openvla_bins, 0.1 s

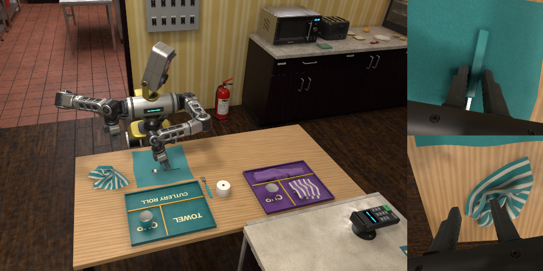R -453 35 1625, -5 81 58, 44 54 -72, 40. L -192 174 1732, 32 77 55, 26 48 -84, 20. Base. Camera 1178, 4 -81 -58

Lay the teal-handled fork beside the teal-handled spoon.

128 128 128 128 128 128 92 128 127 127 128 128 128 65 128 128 128
